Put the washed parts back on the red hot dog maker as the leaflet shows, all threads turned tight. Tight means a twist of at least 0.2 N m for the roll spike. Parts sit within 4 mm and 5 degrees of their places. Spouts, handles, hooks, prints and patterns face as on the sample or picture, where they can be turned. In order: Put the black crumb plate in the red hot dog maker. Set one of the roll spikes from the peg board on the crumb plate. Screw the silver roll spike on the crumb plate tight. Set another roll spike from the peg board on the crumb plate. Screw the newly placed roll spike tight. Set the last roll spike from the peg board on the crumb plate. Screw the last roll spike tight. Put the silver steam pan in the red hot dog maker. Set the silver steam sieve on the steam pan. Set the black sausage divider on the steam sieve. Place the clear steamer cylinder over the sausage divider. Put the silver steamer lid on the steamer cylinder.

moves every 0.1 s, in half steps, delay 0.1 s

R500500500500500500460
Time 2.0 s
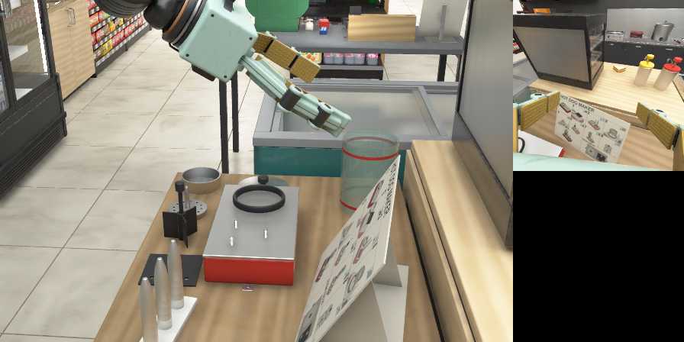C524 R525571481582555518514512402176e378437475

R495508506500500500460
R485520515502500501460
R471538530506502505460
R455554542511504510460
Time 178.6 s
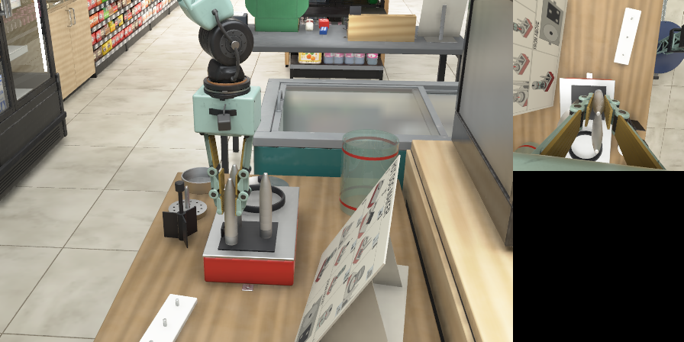C524 R484647545500600500403500526026e421465520

R500500500500582500500
R500500500500580500500
R500500500500582500500
R500500500500582500500
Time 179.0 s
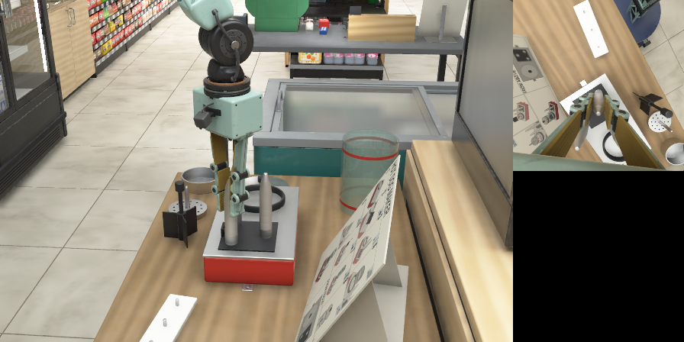C524 R484647545500600500435500576026e421465520

R500500500500582500500
R500500500500582500500
R500500500500582500500
R500500500500582500500
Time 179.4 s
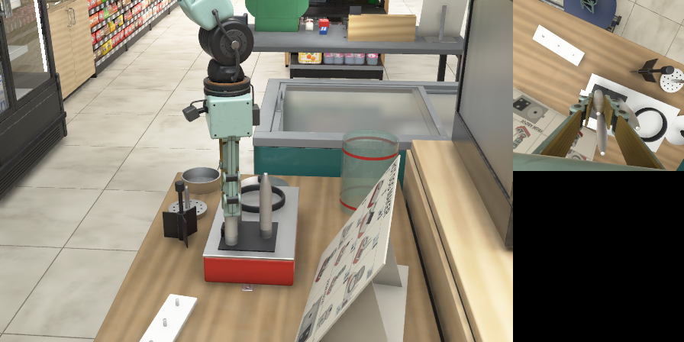C524 R484647545500600500484500599026e421465520

R500500500500582500500
R500500500500582500500
R500500500500582500500
R500500500500582500500
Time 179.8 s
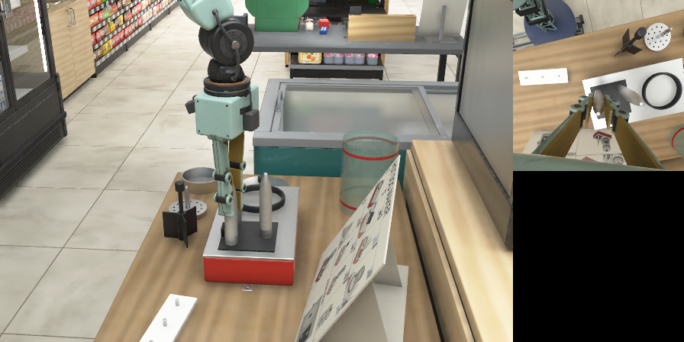C524 R484647545500600500550500586026e421465520

R500500500500582500500
R500500500500582500500
R500500500500582500500
R500500500500580500500
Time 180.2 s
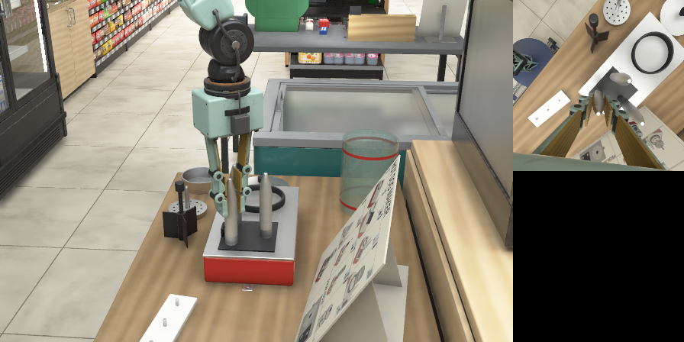C524 R484647545500600500591500542026e422465520

R500500500500582500500
R500500500500582500500
R500500500500582500500
R500500500500582500500
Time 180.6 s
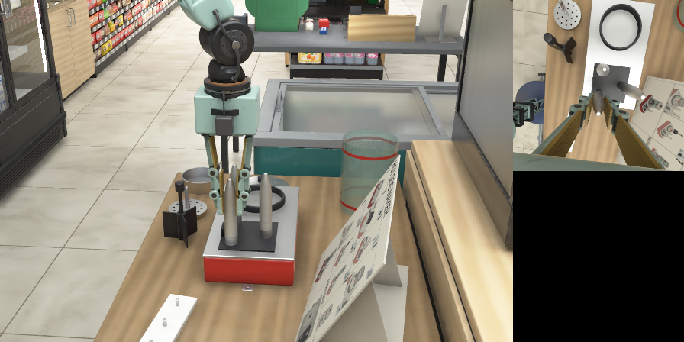C524 R484647545500600500598500483026e422465520

R500500500500582500500
R500500500500582500500
R500500500500572500500
R500500500500540500500
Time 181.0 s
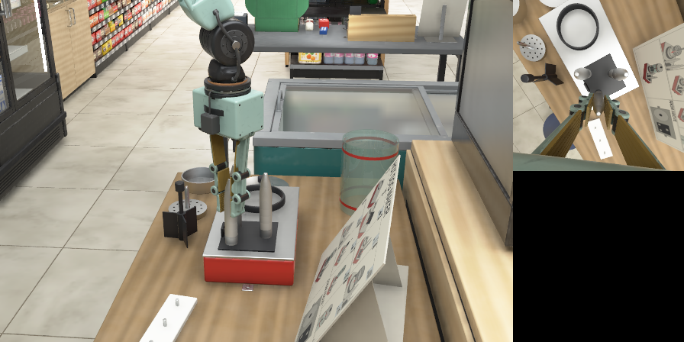C524 R484647545500600500571500430026e422465520

R500500500500512500500
hold
hold
R500500500500500500510
R500500500500500500509
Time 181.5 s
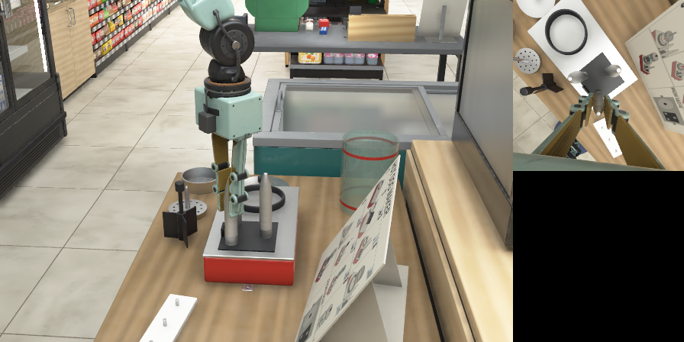C524 R484647545500600500563500422026e422465520

hold
hold
R500500500500490500500
R500500500500460500500
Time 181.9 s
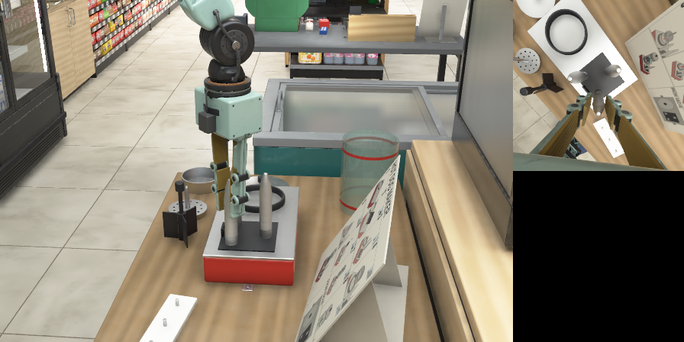C524 R484647545500600500563500423035e422465520

R500500500500432500500
R500500500500420500500
R500500500500418500500
R500500500500418500500
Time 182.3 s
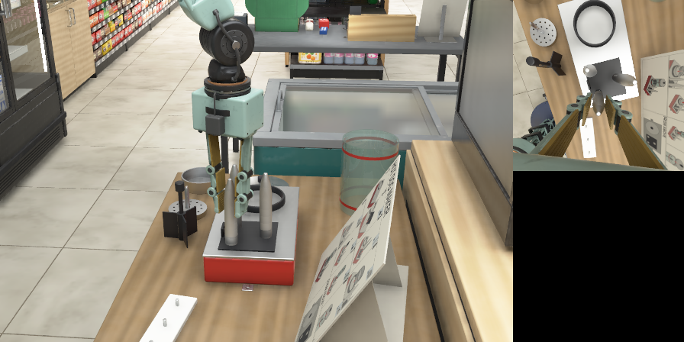C524 R484647545500600500592500462035e422465520

R500500500500418500500
R500500500500418500500
R500500500500418500500
R500500500500418500500
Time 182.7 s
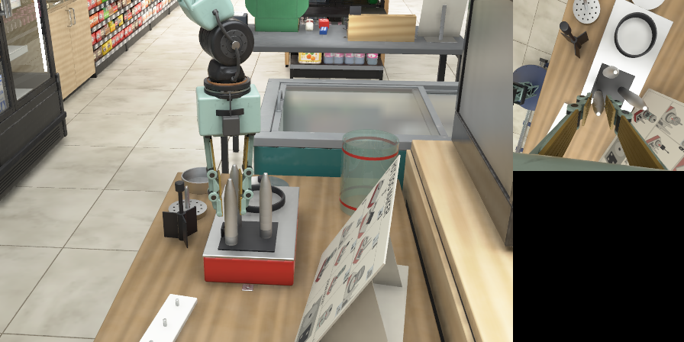C524 R484647545500600500598500522035e422465520

R500500500500418500500
R500500500500418500500
R500500500500418500500
R500500500500418500500
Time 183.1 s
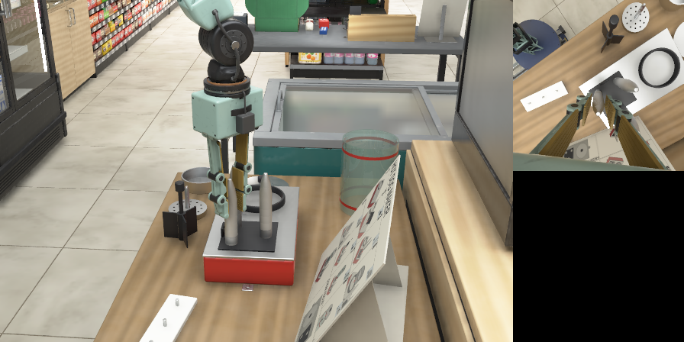C524 R484647545500600500573500569035e421465520

R500500500500418500500
R500500500500420500500
R500500500500420500500
R500500500500418500500
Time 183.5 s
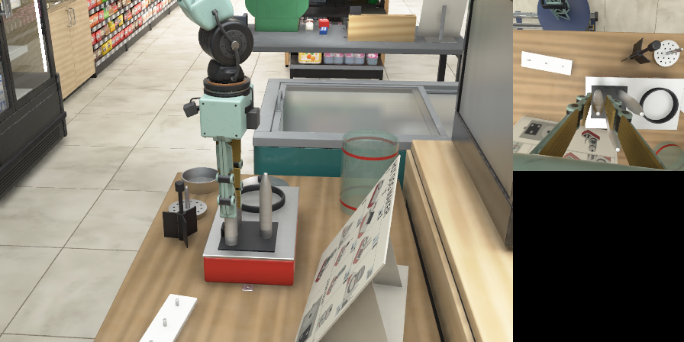C524 R484647545500600500513500599035e421465520

R500500500500418500500
R500500500500418500500
R500500500500418500500
R500500500500418500500
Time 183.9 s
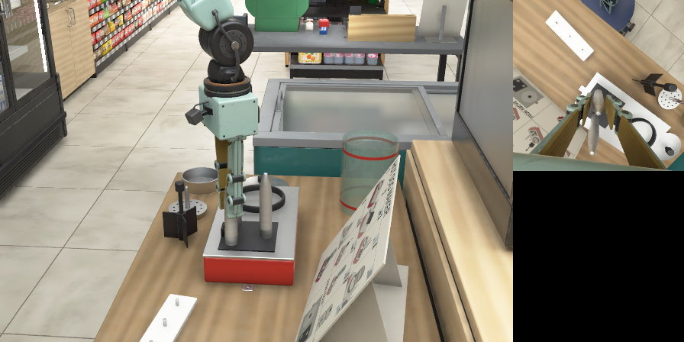C524 R484647545500600500453500588035e422465520

R500500500500418500500
R500500500500418500500
R500500500500418500500
R500500500500418500500
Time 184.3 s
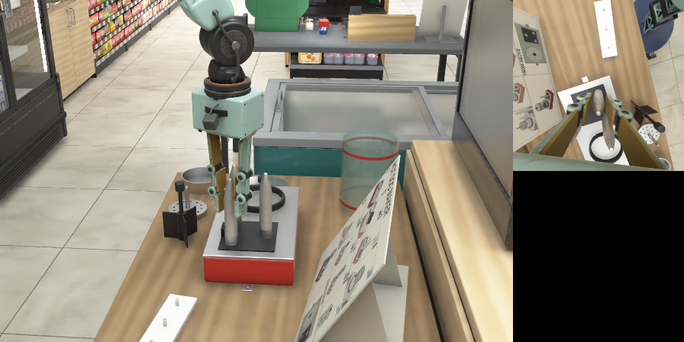C524 R484647545500600501411500546035e422465520

R500500500500420500500
R500500500500420500500
R500500500500418500500
R500500500500418500500
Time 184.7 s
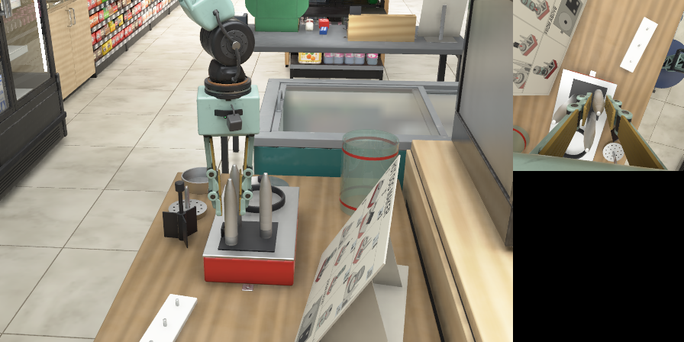C524 R484647545499600500401500487035e422465520

R500500500501418498500
R500500500501418498500
R500500500500418500500
R500500500500418500500
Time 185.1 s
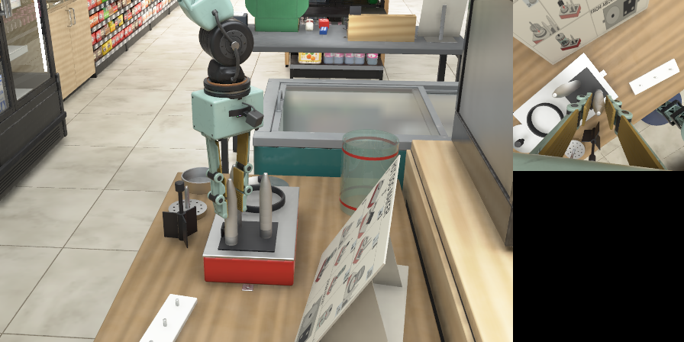C524 R484647545500600500427500432035e422465520

R500500500500418500500
R501498498500426500500
R500500500500456500500
R500500500
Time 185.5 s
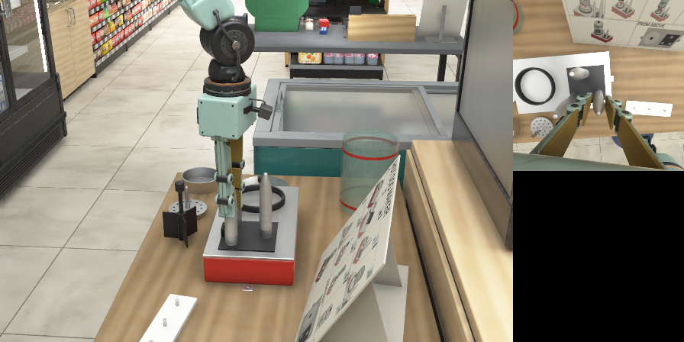C524 R484647545500600500474500403035e422465520

hold
R500500500500500500465
R500500500
hold
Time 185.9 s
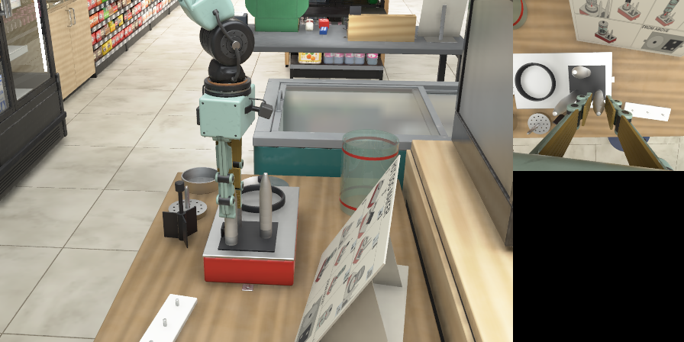C524 R484647545500600500476500403032e422465520

hold
R500500500500508500500
R500500500500538500500
R500500500500568500500
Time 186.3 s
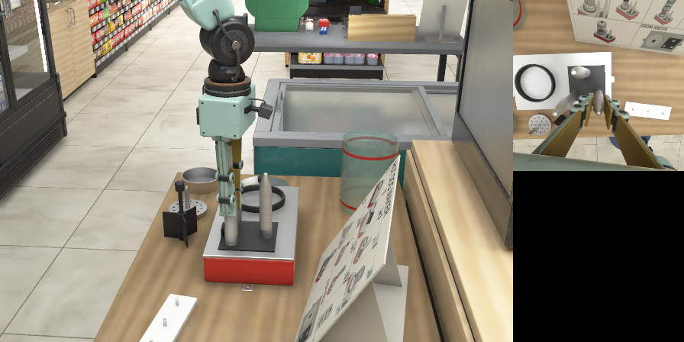C524 R484647545500600500471500404026e422465520

R500500500500580500500
R500500500500582500500
R500500500500582500500
R500500500500582500500
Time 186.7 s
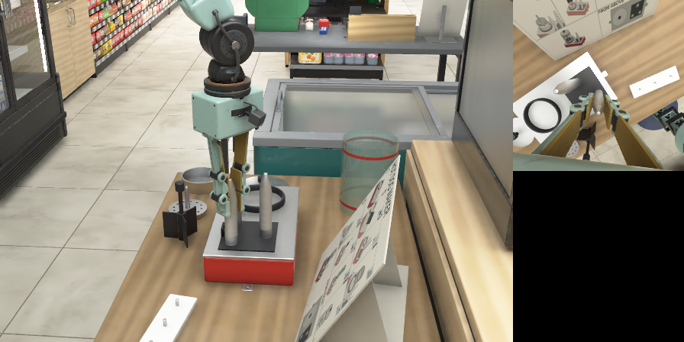C524 R484647545500600500428500431026e422465520

R500500500500582500500
R500500500500582500500
R500500500500582500500
R500500500500582500500
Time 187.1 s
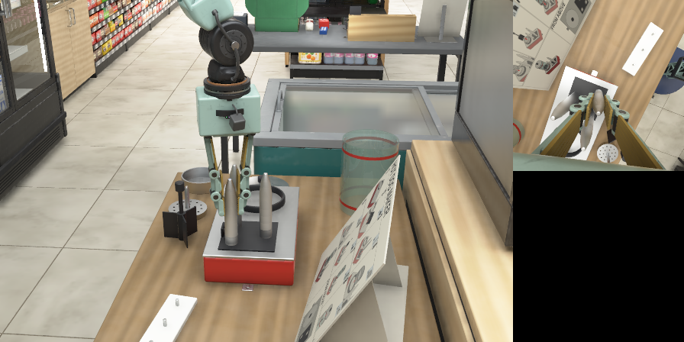C524 R484647545500600500401500485026e422465520

R500500500500582500500
R500500500500582500500
R500500500500580500500
R500500500500582500500
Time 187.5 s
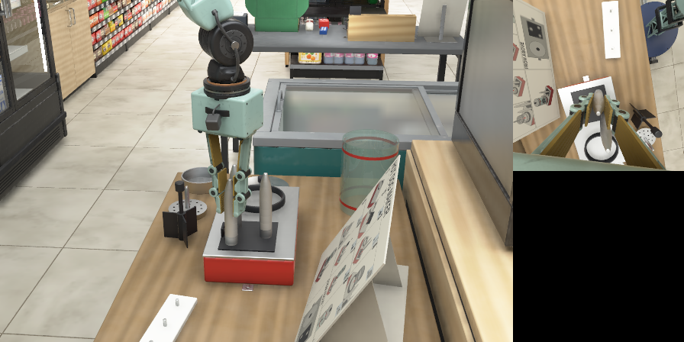C524 R484647545500600500414500552026e421465520

R500500500500582500500
R500500500500582500500
R500500500500582500500
R500500500500582500500
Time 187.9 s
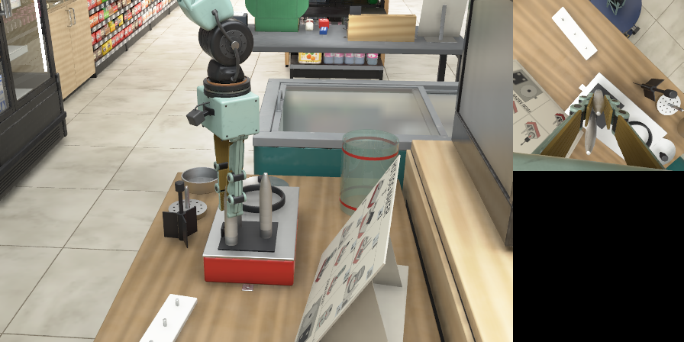C524 R484647545500600500459500591026e421465520

R500500500500582500500
R500500500500582500500
R500500500500582500500
R500500500502580501500
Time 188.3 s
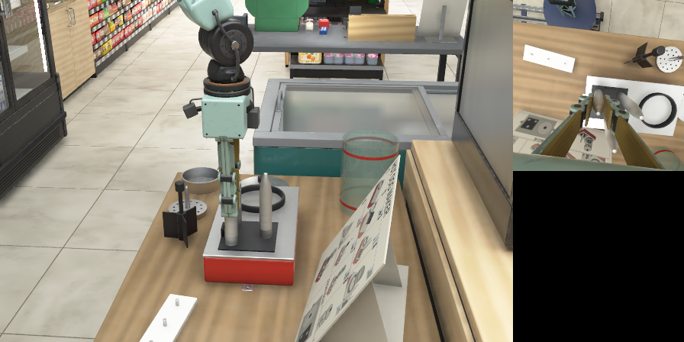C524 R484647545500600500519500598026e422465520

R500500500502582501500
R500500500500582500500
R500500500500582500500
R500500500500582500500
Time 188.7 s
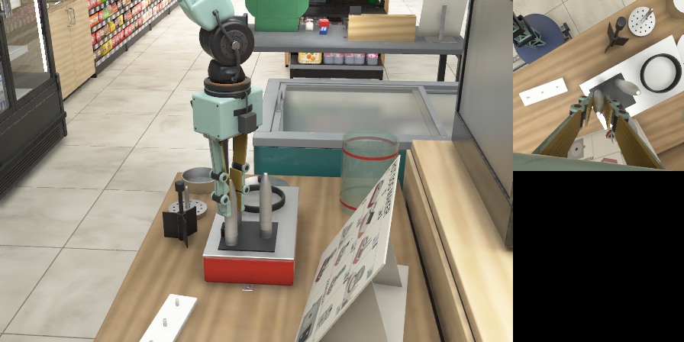C524 R484647545500600500572500570026e422465520

R500500500500582500500
R500500500500582500500
R500500500500582500500
R500500500500582500500
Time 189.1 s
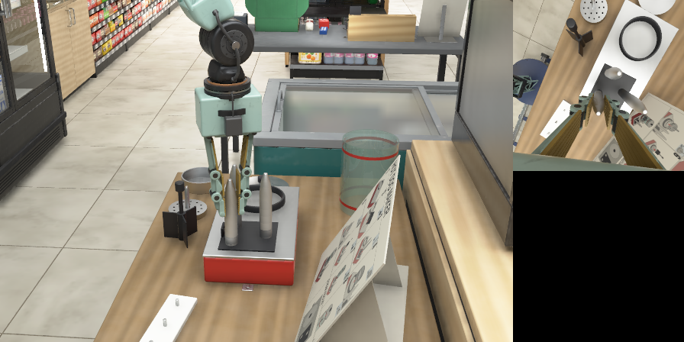C524 R484647545500600500599500516026e422465520

R500500500500582500500
R500500500500582500500
R500500500500582500500
R500500500500582500500
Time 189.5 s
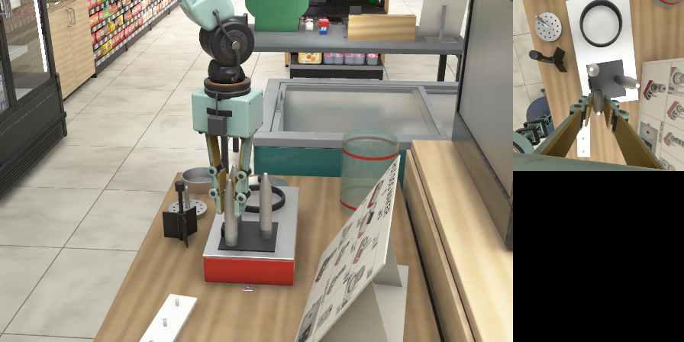C524 R484647545500600500590500456026e422465520

R502500501500576500500
R502500501500548500500
hold
hold
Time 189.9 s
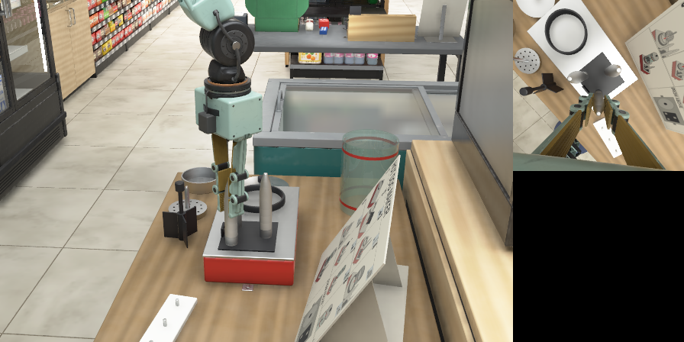C524 R484647545500600500562500422026e422465520

hold
R500500500501500498510
R500500500501500498509
R500500500500498500500
hold
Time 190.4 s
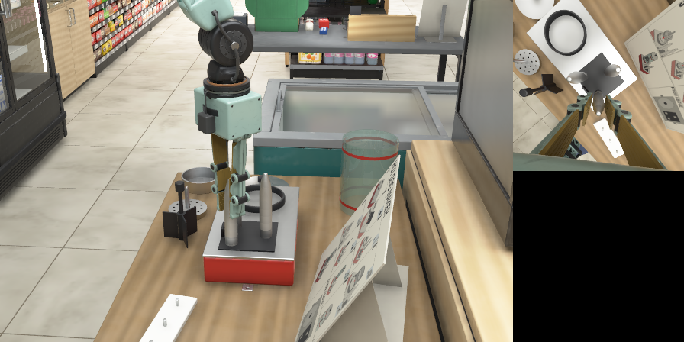C524 R484647545500600500562500421036e422465520

R500500500500482500500
R500500500500450500500
R500500500500426500500
R500500500500418500500
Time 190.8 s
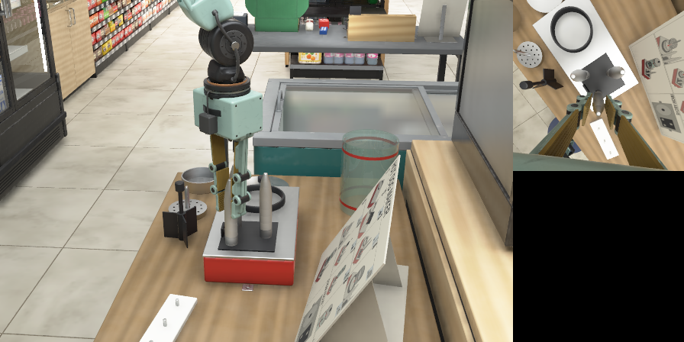C524 R484647545500600500574500433035e422465520

R500500500500418500500
R500500500500418500500
R500500500500418500500
R500500500500418500500
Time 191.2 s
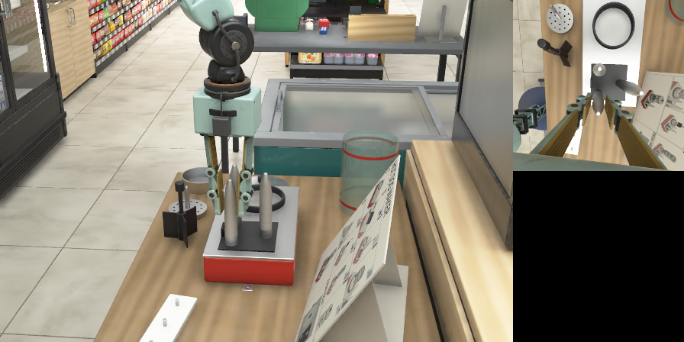C524 R484647545500600500599500488035e422465520

R500500500500418500500
R500500500500418500500
R500500500500418500500
R500500500500418500500
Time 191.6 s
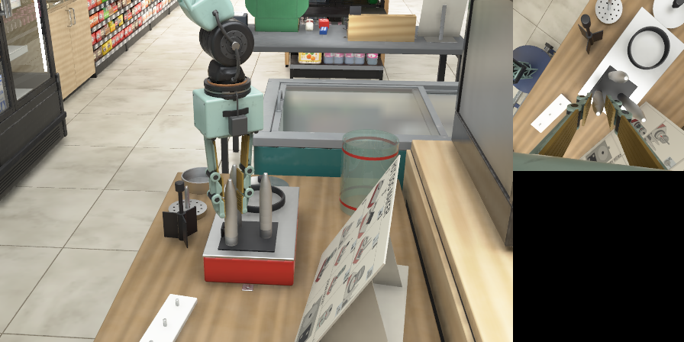C524 R484647545500600500591500540035e422465520

R500500500500420500500
R500500500500420500500
R500500500500418500500
R500500500500418500500
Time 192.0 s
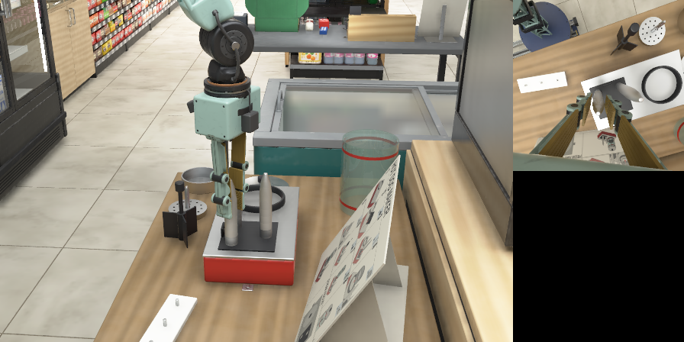C524 R484647545500600500545500589035e422465520

R500500500500418500500
R500500500500418500500
R500500500500418500500
R500500500500418500500
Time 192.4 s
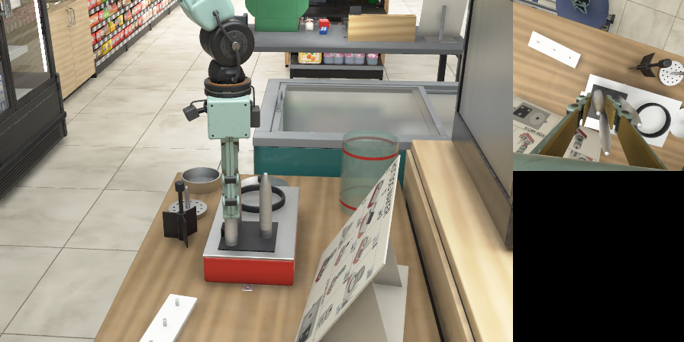C524 R484647545500600500486500599035e422465520

R500500500500418500500
R500500500500418500500
R500500500500418500500
R500500500500418500500
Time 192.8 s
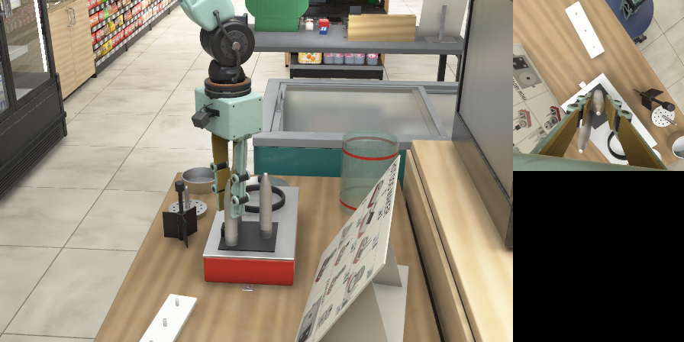C524 R484647545500600500431500573035e422465520

R500500500500418500500
R500500500501420498500
R500500500501420498500
R500500500500418500500
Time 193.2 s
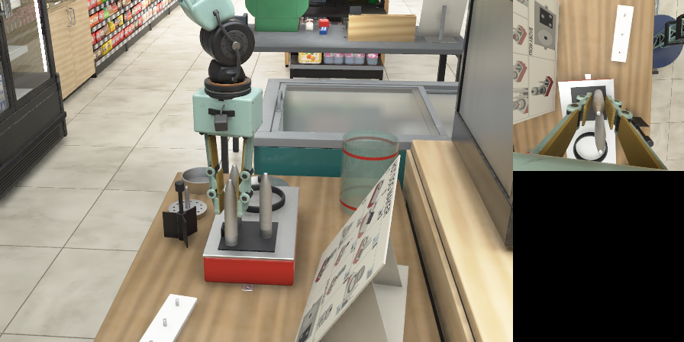C524 R484647545500600500402500520035e422465520

R500500500500418500500
R500500500500418500500
R500500500500420500500
R500500500500420500500
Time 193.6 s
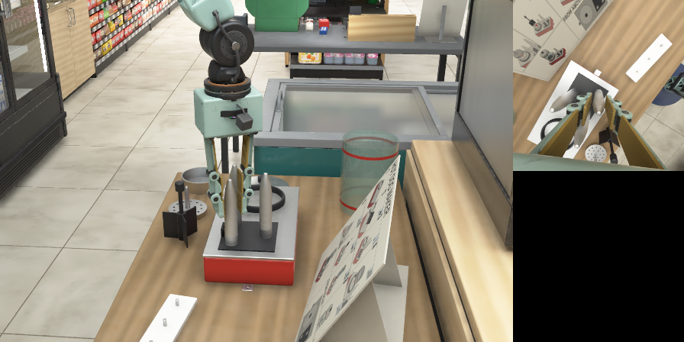C524 R484647545500600500408500460035e422465520

R500500500500418500500
R500500500500418500500
R500500500500418500500
R500500500500434500500
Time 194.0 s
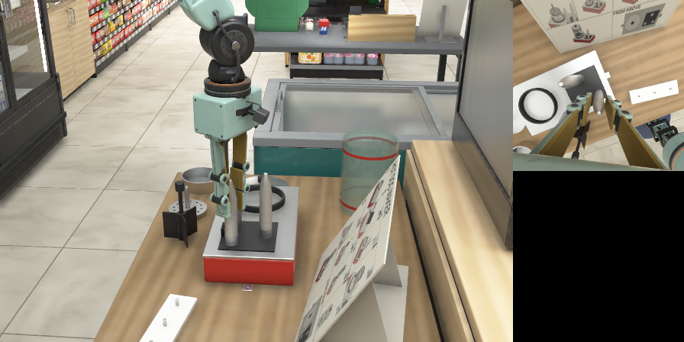C524 R484647545500600500447500415035e422465520

R500500500500466500500
hold
hold
R500498500500502500465
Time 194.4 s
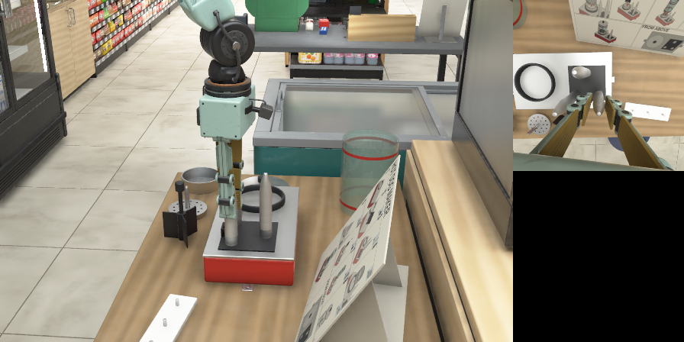C524 R484647545500600500476500403035e422465520

hold
R500500500
hold
hold
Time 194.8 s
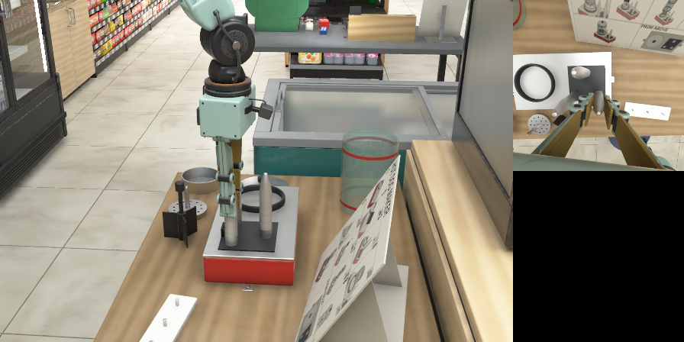C524 R484647545500600500475500403026e422465520

hold
R500500500501514498500
R500500500501546498500
R500500500500572500500
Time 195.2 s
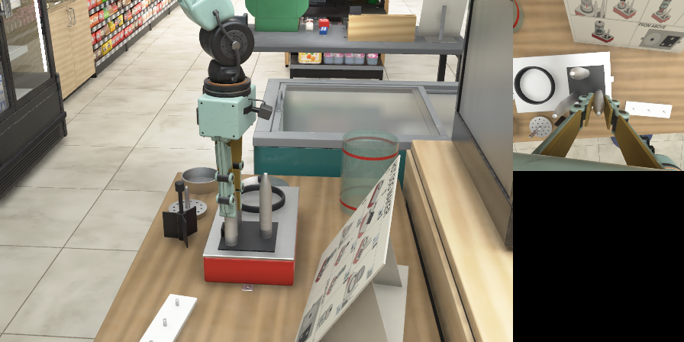C524 R484647545500600500467500406026e422465520

R500500500502582501500
R500500500502584501500
R500500500500582500500
R500500500500582500500
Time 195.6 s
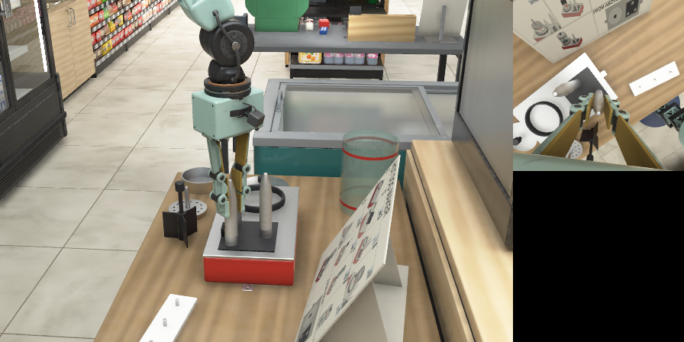C524 R484647545500600500419500441026e422465520

R500500500500582500500
R500500500500582500500
R500500500500582500500
R500500500500582500500
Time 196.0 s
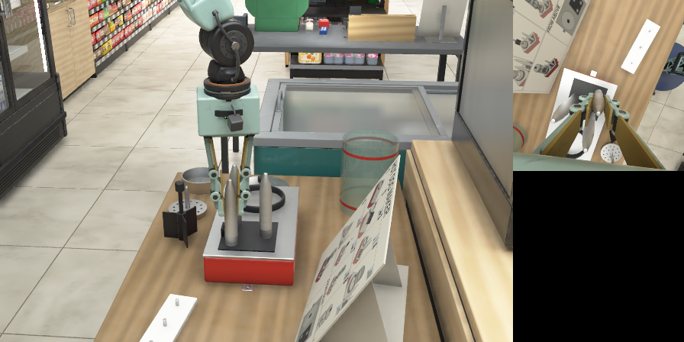C524 R484647545500600500400500499026e422465520

R500500500500582500500
R500500500500582500500
R500500500500582500500
R500500500500582500500
